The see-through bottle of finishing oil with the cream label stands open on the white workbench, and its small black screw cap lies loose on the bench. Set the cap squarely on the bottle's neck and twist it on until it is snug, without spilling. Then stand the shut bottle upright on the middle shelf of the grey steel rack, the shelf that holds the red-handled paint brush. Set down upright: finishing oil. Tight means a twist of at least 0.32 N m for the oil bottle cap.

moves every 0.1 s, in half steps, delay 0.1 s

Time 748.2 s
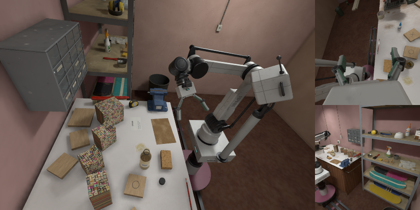C540 R565617377540565436409524467126e662589454

hold
B500504500
B500513500
B500526500
B500539500
B500549500
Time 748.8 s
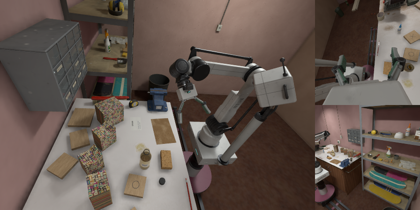C540 R566617367540565436409524467126e664589444

B500556500
B500560500
B500562499
B500560499
B500555500
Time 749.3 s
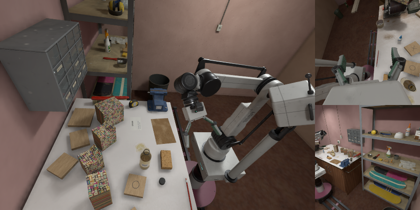C540 R570617334540565436409524467126e667589411

B500548500
B500539500
B500527500
B500514500
hold
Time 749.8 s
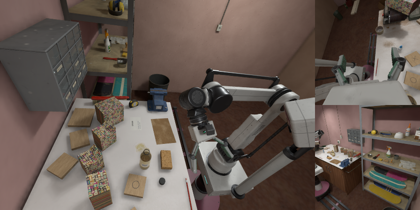C540 R572617315540566436409524467126e669589392

hold
hold
hold
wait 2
R498508503498492509492
R495520506494480521483
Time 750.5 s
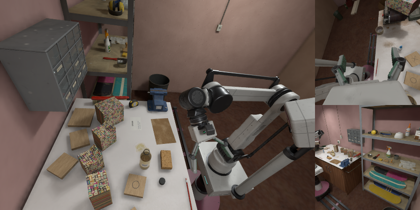C540 R572617316540566436409524467126e669589393

R488540511487462538500
R483558518482444555485
R478574524477424571500
R475588528474408581489
R472596532471396587500
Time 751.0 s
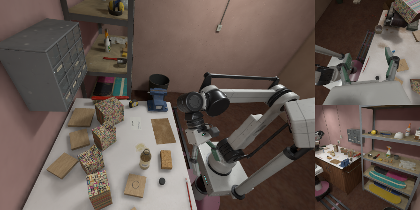C540 R569625318539571441419496442101e668588392

R471602533472390590490
R471602533474386587500
R471602533477382584490
R471600530478378579500
R469600532480376576489
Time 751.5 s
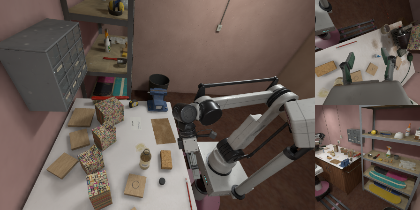C540 R563647325532583454504450413076e665588392

R469600532481372572500
R471600533484370569492
R471600533487368564500
R472598532490366561500
R471598530494364556500
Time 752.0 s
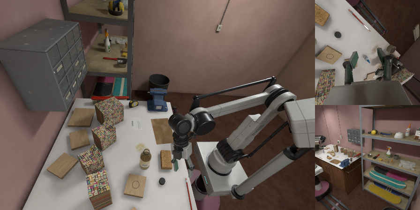C540 R557667332524592468586465463061e662588391

R471598530494362552497
R471598533498360547500
R471598533499360543500
R471598533502358540500
R472598532504358537500
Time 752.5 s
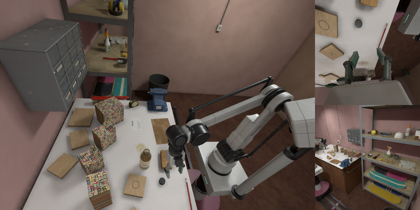C540 R551687338514598483584497554058e656588389

R473598530508360532500
R477598525512364527500
R481594521511382522500
R486586514510404516500
R493570509507432511500
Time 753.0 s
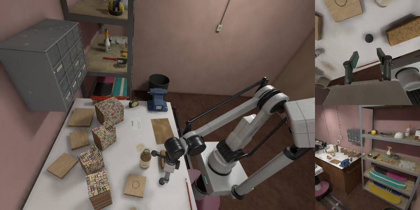C540 R547707343503600497509503600058e648588385

R496552505505458507500
R499530502
hold
hold
R500502500500498500500
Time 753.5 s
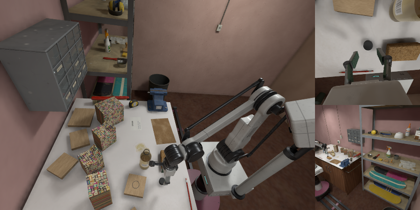C540 R546715344500600500485500599059e644589384

hold
hold
hold
R500510500
R500522500
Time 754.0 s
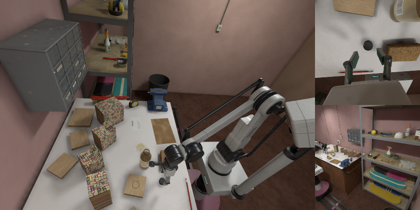C540 R546716344500600500484500599058e644589384

R499542502
R498556503
R496564502
R498560503
R499546502
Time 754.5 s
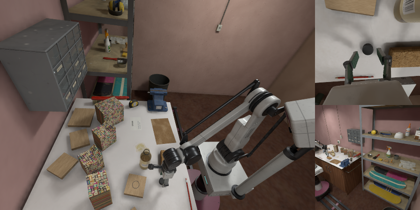C540 R545726344500600500484500599058e636590381

R499530502
hold
hold
R500502500
hold
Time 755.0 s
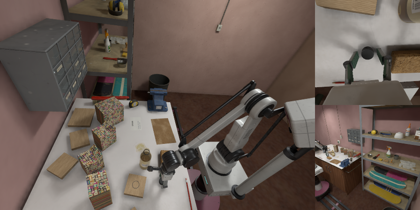C540 R545730345500600500484500599059e633591379

hold
R500500500500500500468
hold
hold
hold
hold
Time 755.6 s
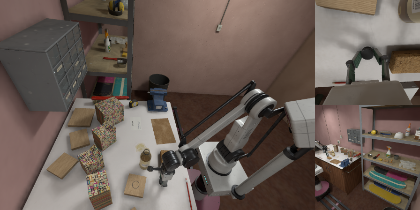C540 R545730345500600500484500599038e633591379

hold
hold
hold
R500488500500502500500
R500474500500504500500
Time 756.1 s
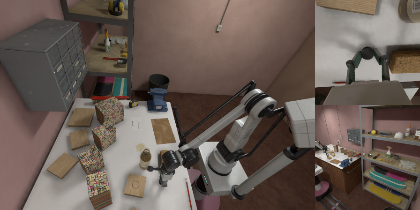C540 R545729345500600500484500599037e633591380

R499448502500506500500
R498426503500506500500
R493400505500508500500
R492382507500510500500
R490372510500512500500
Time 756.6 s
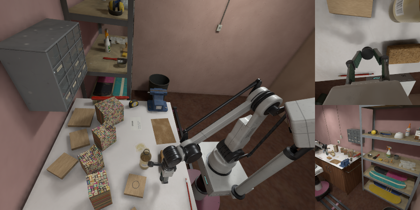C540 R544714345500600500489500599037e644589384

R487370513500514500500
R475378521500514500500
R464390533500512500500
R445408546500512500500
R430424559500512500500
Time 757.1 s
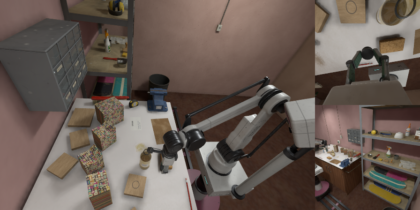C540 R539691350501600500498500600037e653588388

R415442571502512501500
R409456579502512501500
R412470578502512501500
R420482569
R436494554502506501500
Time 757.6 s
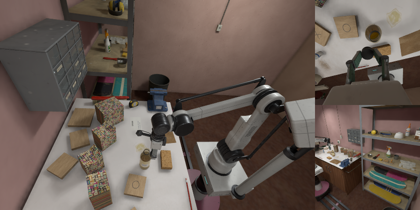C540 R522682364501600500506500600037e643589386

R453500539
R473502524
hold
R496500505
hold
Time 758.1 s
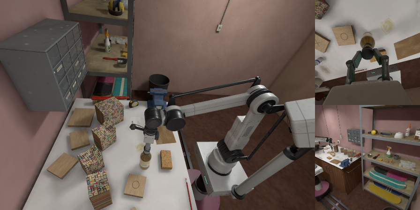C540 R516682369500600501507499600037e639589386

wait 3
R500506500499502502500
R500512500
R502516501
R500518500498500499500
R500520500
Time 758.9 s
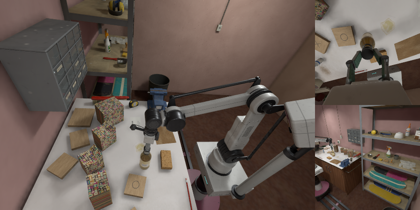C540 R516683369499600500508500600037e639589386

R500520500
R500518500
R500514500
R500510500
hold
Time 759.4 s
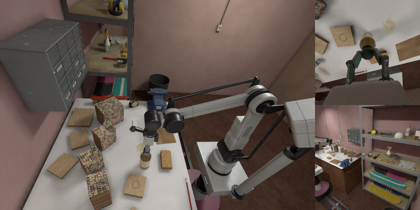C540 R516687369500600500508500600037e637590386

hold
hold
R500506500500516500500
R500512500500536500500
R500512500500572500500
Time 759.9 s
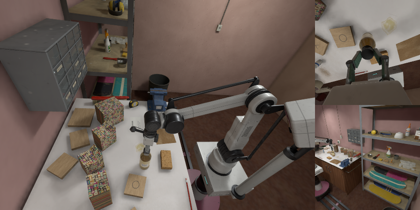C540 R516688369500600499515501599037e637590386

R499514502500608500500
R499514502500632500500
R499514502500644500500
R499514502500648500500
R499514502500650500500
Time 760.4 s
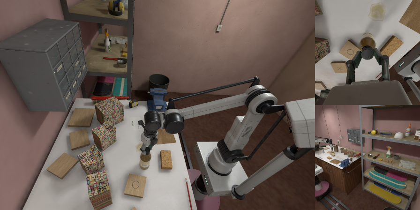C540 R516688369500600499583501555037e637590386

R499514502500650500500
R499514502501652498500
R499514502501652498500
R502514501501652498500
R502514501500650500500
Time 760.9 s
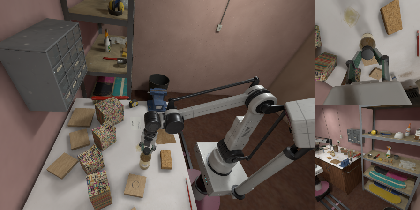C540 R516688369500600500590500457037e637590386

R502514501500650500500
R500514503501650498500
R499514502501652498500
R500514500501652498500
R502514501501652498500
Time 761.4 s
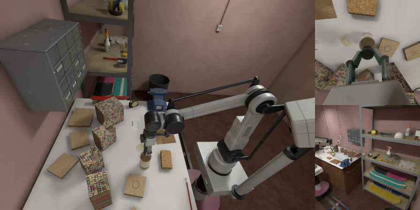C540 R516688369500600500519500402037e637590386

R502514501501650498500
R502514501501650498500
R502514501501652498500
R502514501501652498500
R502514501500652500500
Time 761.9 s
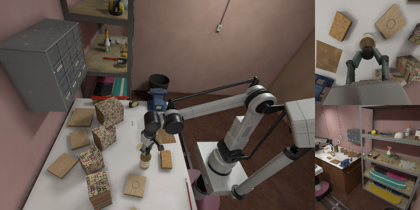C540 R516688369500600500419500441037e637590386

R502512501500646500500
R502510501500620500500
R500508500500588500500
R500506500498554499500
hold
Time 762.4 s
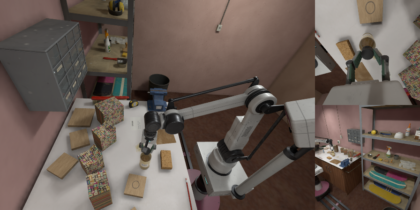C540 R516689370500600500401500513037e637590386

hold
hold
hold
hold
R500500500500500500500
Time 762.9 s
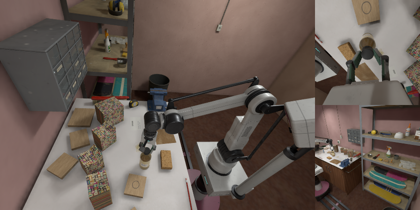C540 R516689370500600500402500518037e637590386

hold
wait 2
R500500500500500500540
R500500500500500500540
R500500500500500500540
R500500500500500500540
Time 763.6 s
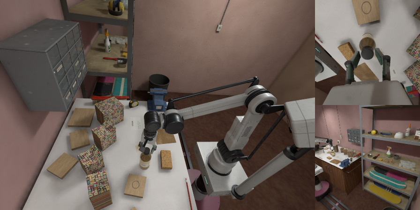C540 R516689370500600500402500518055e637590386

R500500500500500500528
hold
hold
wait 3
R500526500
R500556500
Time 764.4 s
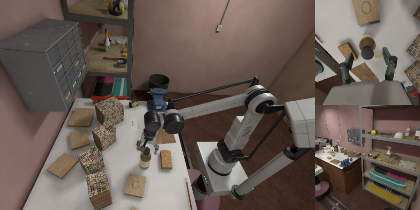C540 R516689370500600500402500518089e636590386

R500590500
R500608500
R500604500
R500588500
R502564501
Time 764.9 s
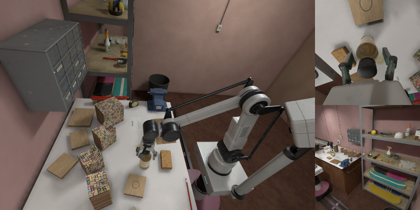C540 R516708370500600500402500518089e628592385

R502546501500502500500
R500532500500512500500
R500528500501524498500
R498532499500536500500
R500534500500542500500
